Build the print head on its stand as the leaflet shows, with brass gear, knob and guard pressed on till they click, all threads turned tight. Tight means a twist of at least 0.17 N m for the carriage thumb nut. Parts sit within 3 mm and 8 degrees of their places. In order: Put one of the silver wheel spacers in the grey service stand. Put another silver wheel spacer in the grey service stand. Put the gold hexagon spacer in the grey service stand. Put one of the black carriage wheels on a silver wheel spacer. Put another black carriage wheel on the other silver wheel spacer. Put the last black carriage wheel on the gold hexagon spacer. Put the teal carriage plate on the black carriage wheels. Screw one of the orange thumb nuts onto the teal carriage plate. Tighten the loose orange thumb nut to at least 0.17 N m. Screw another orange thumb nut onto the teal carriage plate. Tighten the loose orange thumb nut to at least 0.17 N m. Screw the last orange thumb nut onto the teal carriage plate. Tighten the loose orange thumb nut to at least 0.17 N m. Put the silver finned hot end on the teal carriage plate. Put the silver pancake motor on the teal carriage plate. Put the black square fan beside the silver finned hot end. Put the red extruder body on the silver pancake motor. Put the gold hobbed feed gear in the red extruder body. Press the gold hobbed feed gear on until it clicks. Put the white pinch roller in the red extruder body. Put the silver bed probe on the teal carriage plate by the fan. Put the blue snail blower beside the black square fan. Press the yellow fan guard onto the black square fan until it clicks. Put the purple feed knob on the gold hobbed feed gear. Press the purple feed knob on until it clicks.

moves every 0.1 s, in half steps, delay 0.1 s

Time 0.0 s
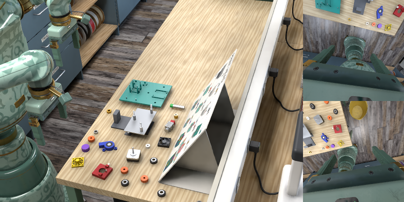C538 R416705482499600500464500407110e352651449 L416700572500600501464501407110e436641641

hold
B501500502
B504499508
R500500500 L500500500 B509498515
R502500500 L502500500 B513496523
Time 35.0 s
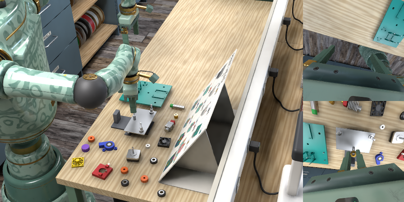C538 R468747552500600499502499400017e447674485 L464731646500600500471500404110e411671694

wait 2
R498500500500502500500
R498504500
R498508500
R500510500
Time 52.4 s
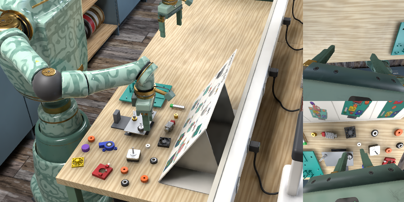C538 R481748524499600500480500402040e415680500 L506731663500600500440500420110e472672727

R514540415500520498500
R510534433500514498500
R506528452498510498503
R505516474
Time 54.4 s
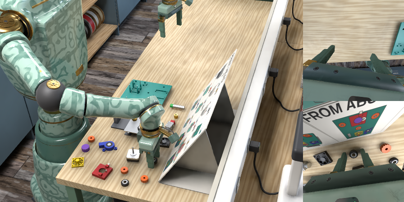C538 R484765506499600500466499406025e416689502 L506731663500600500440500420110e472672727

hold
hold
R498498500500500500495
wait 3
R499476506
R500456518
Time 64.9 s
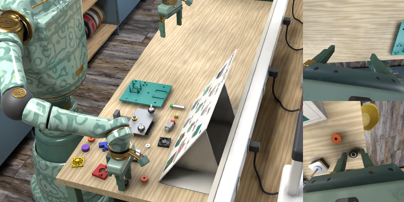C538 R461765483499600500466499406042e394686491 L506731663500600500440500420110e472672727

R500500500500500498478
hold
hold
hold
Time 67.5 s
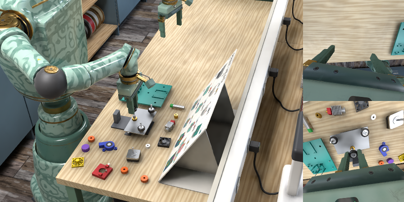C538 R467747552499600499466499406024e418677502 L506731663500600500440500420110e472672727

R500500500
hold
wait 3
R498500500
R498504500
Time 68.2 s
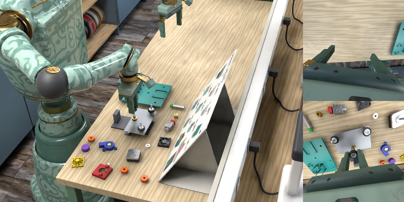C538 R467747552499600500466500406024e418677502 L506731663500600500440500420110e472672727

R500508500
R500510500
R500510500
R498512500
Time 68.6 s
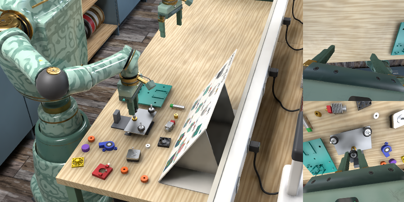C538 R467749552499600500466499406024e418679502 L506731663500600500440500420110e472672727

R498512500
R498510500
R500510500
R500510500
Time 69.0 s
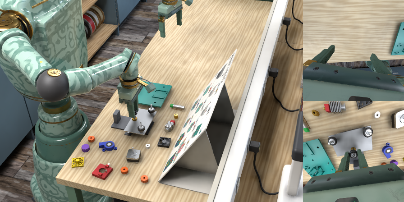C538 R467751552499600500466500406024e418680502 L506731663500600500440500420110e472672727

R500510500
R498510500
R498512500
R500512500
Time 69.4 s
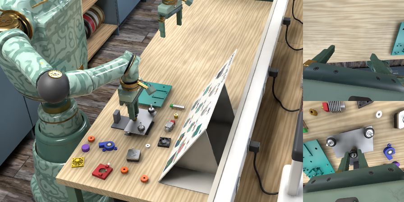C538 R467754552500600500466500406024e418682503 L506731663500600500440500420110e472672727

R500510500
R498506500
R498504500
hold
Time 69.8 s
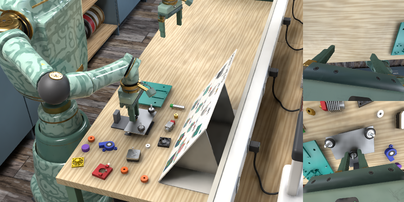C538 R467756552500600500466500406024e418683503 L506731663500600500440500420110e472672727

hold
R500500500500500500510
R500500500500500500508
hold
hold
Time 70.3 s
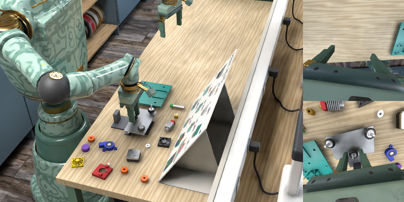C538 R467756552500600500466499406032e418683503 L506731663500600500440500420110e472672727

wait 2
R498474502
R499446506
R501432522
R502436547500500500507
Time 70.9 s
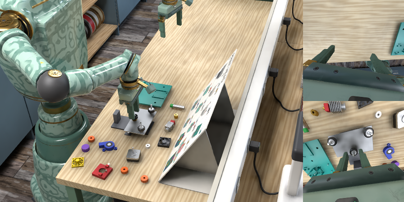C538 R467751553500600500466500406032e418679502 L506731663500600500440500420110e472672727

R504458571
R505482589500500502505
R506496597
R506500597500500500505
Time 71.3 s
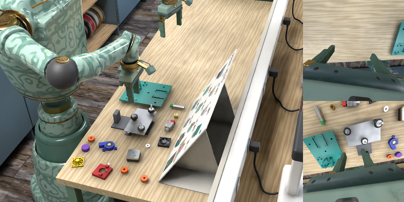C538 R469741569499600499466499406045e430673513 L506731663500600500440500420110e472672727

R504502597
R504502597502498498504
R505506591
R505514579
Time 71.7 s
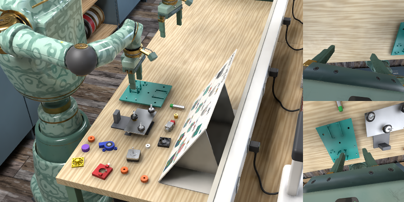C538 R470742587500600499466499406054e438672524 L506731663500600500440500420110e472672727

R502528551500500500500
R499536522
R500524504
R498508500
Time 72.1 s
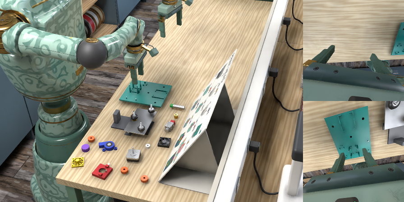C538 R470748599499600499466499406054e443677535 L506731663500600500440500420110e472672727

hold
hold
R500518500
R500536498
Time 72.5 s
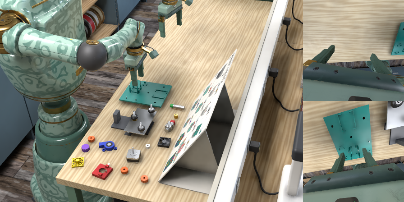C538 R470750599500600499467499406054e443678535 L506731663500600500440500420110e472672727

R498544500
R500542500
R500534500
R498524500
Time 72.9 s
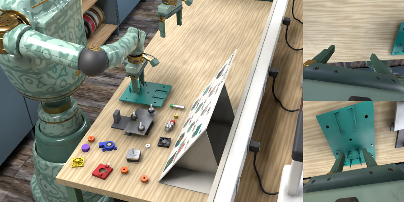C538 R471759599500600499467499406054e442684536 L506731663500600500440500420110e472672727

R498514500
R498510500500500500476
hold
hold
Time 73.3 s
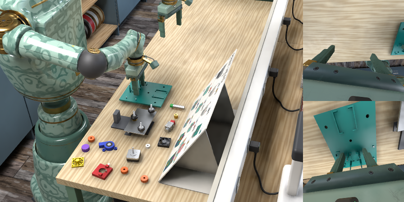C538 R471759599501600501467501406045e442684535 L506731663500600500440500420110e472672727

hold
hold
R498508498498500502491
hold
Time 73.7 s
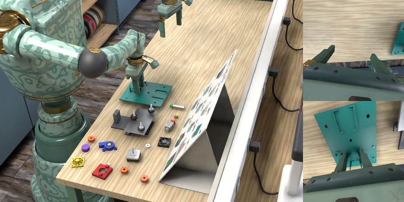C538 R471759599500600500467500406037e442684536 L506731663500600500440500420110e472672727

hold
R498486498
R498460496
R497430492
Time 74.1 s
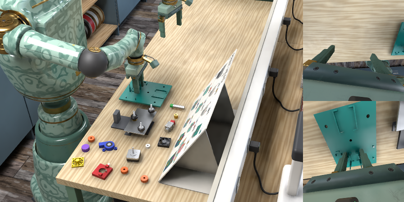C538 R471756599500600499467499406037e443682535 L506731663500600500440500420110e472672727

R492416481e493450473
R485426456e481456453
R481446427
R475472408500498500500
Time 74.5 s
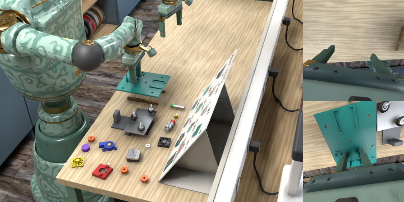C538 R468743592500600499467499406037e441674530 L506731663500600500440500420110e472671727

R471492402
R469504402
R471508402500500500500
R475508408
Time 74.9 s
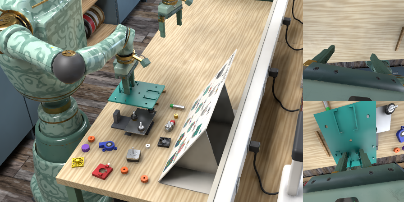C538 R462741569500600500467500405037e426672508 L506731663500600500440500420110e472672727

R477506421500498500500
R483508444
R488512464
R494508483
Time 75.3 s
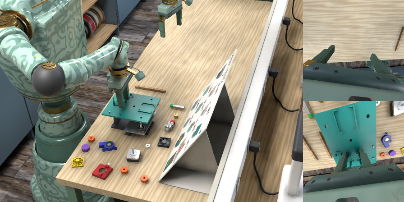C538 R458744556500600501468500405037e415674500 L506731663500600500440500420110e472672727

hold
hold
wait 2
R500500500
R498504500
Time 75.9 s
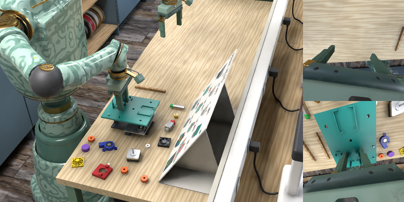C538 R458744556500600500468500405037e415674500 L506731663500600500440500420110e472672727

R498508500
R500508500
R500508500
R498510502
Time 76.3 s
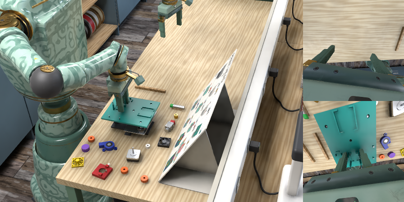C538 R458746556500600500468500405037e415675500 L506731663500600500440500420110e472672727

R498510502
R500508500
R500508500
R498508500
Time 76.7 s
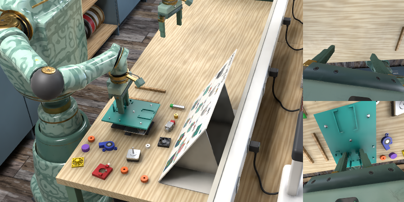C538 R458748556500600500468500405037e415676500 L506731663500600500440500420110e472672727

R498510500
hold
R500502500
hold
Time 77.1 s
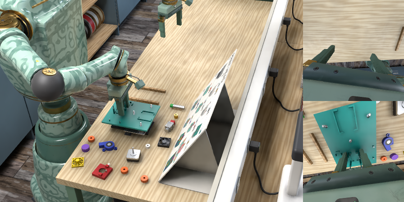C538 R458750556500600500468500405037e415677500 L506731663500600500440500420110e472672727

hold
R500500500500500498510
R500500500500500498507
hold
hold
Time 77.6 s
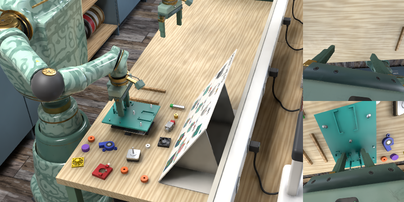C538 R458750556501600500468500405044e415678500 L506731663500600500440500420110e472672727

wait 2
R498470500
R496442500500498500500
R489430495498482500500
R479436487498464502500
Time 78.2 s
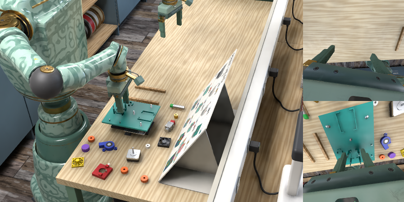C538 R458744555501600500469501405044e415674499 L506731663500600500440500420110e472672727

R470462478500450502500
R465490474500442502500
R465508476500440500500
R468516478498440500500
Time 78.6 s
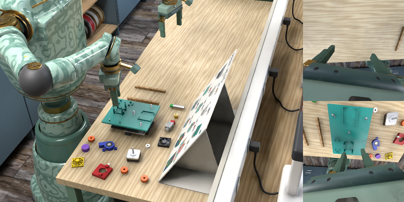C538 R452736551500600500508500400044e406671494 L506731663500600500440500420110e472672727

R472520481498438500500
R474520483500438502500
R474518483500440502500
R474518481500440500500
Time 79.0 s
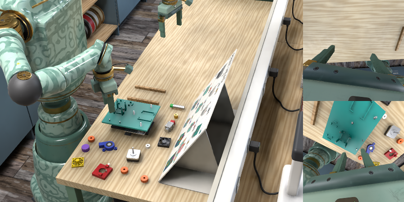C538 R446740547500600500551500414044e399676491 L506731663500600500440500420110e472672727

R474520481500440500500
R474520483498440500497
R474518483498438500497
R472518483500438500500
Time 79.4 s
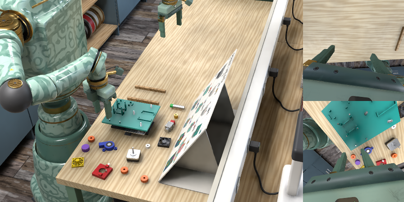C538 R440744543500600500583500445041e392679489 L506731663500600500440500420110e472672727

R470520480500440500500
R470522478500440500500
R468524478500440500500
R468526478500440500500
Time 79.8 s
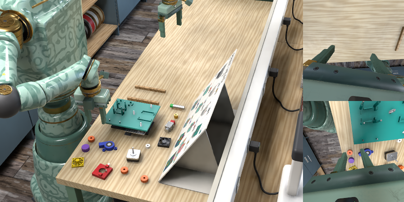C538 R434749539500600500599501487041e383682487 L506731663500600500440500420110e472672727

R472534481498450500500
R480538485498464500500
R489526493500482500500
hold
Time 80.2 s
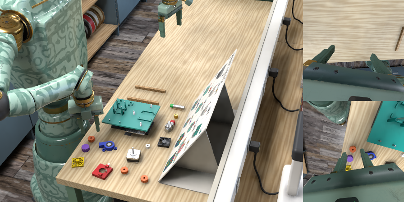C538 R429756535499600500598501520041e378684487 L506731663500600500440500420110e472672727

hold
hold
R500520502
R500538502
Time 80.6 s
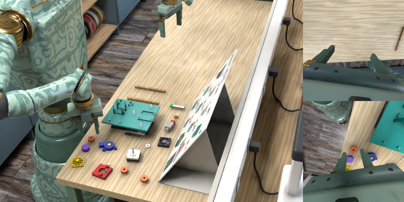C538 R429758535500600500598500520041e378685487 L506731663500600500440500420110e472672727

R500540500
R500530500
R498516500
hold
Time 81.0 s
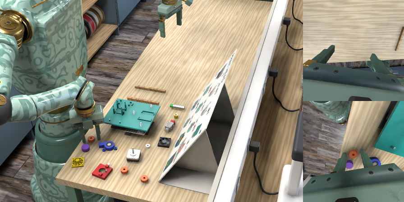C538 R429765535499600500598501520041e379688488 L506731663500600500440500420110e472672727

hold
R500498500500500500478
hold
hold
